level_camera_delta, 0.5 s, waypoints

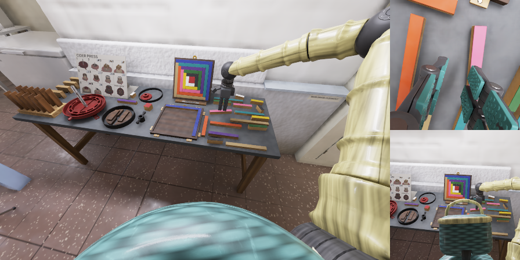R 175 539 710, 0 100 6, 18 -5 98, 30. Base. Camera 1346, 0 73 68, 100 0 0

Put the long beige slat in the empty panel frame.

R657516451495499500500
